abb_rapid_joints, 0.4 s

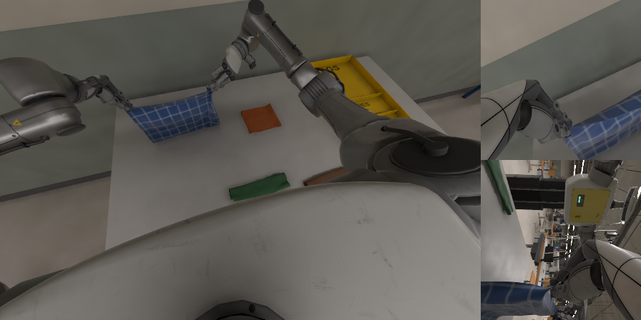R joints 53 31 -24 70 128 -104 -130, 623 -74 1048, 0 86 -50, -94 17 29, 0, tips 17 41 136, 27 55 136, 8 52 136, -11 47 60. L joints 55 72 -64 129 41 -61 85, 621 225 1050, 6 -21 -98, -100 -1 -5, 0, tips 17 -42 136, 27 -52 135, 8 -52 136, -11 -47 60. Torso joints 784. Base. Camera 115 -19 1461, 41 -14 -90, -31 -95 0
T_ROB_R: MoveAbsJ [52.9,31.1,-23.8,69.6,128.2,-104.4,-130.4], vmax, fine, tool0;
T_ROB_R: g_MoveTo 0.0;
T_ROB_R: Set_thumb [16.9,41.4,135.5];
T_ROB_R: Set_index [27.2,55.0,136.0];
T_ROB_R: Set_middle [8.1,51.9,135.8];
T_ROB_R: Set_ring [-10.8,47.0,60.2];
T_ROB_L: MoveAbsJ [55.4,72.3,-64.1,128.8,41.3,-61.5,84.6], vmax, fine, tool0;
T_ROB_L: g_MoveTo 0.0;
T_ROB_L: Set_thumb [17.0,-41.9,135.6];
T_ROB_L: Set_index [26.6,-52.3,135.1];
T_ROB_L: Set_middle [7.8,-52.5,136.2];
T_ROB_L: Set_ring [-10.7,-46.8,60.3];
Set_torso [784.0];
Set_base [0.0,0.0,0.0];

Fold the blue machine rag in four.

T_ROB_R: MoveAbsJ [46.9,33.1,-25.3,77.9,128.7,-100.7,-130.5], vmax, fine, tool0;
T_ROB_R: Set_thumb [19.8,63.8,127.6];
T_ROB_R: Set_index [23.2,45.0,132.1];
T_ROB_R: Set_middle [5.7,42.3,130.5];
T_ROB_R: Set_ring [-10.8,46.3,60.3];
T_ROB_L: MoveAbsJ [51.2,73.1,-65.2,132.7,37.6,-62.4,87.2], vmax, fine, tool0;
T_ROB_L: Set_thumb [20.0,-64.9,126.7];
T_ROB_L: Set_index [22.9,-42.8,132.0];
T_ROB_L: Set_middle [6.0,-43.5,131.0];
T_ROB_L: Set_ring [-10.7,-46.2,60.6];
Set_base [0.0,0.1,0.0];
